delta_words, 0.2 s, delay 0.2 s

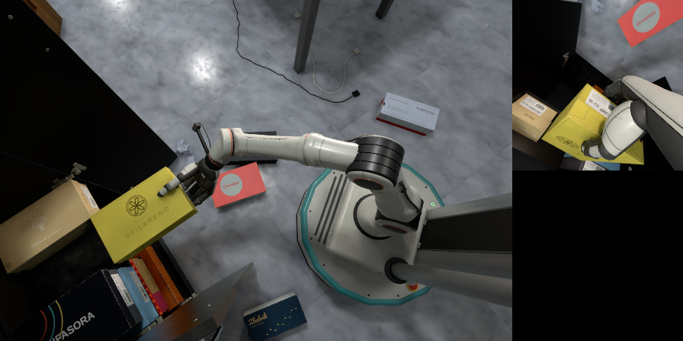R -322 913 159, -81 0 -59, -1 100 1, 80, tips 21 13 177, 30 114 178, 5 115 178, -18 115 173, -39 122 156. Base. Camera 1468, -3 97 26, 100 3 0

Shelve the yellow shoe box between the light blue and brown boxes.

R left 9 up 2 near 6 tipnear 1 tipleft 1 close 15t501542493i500476496m500486497r500494500
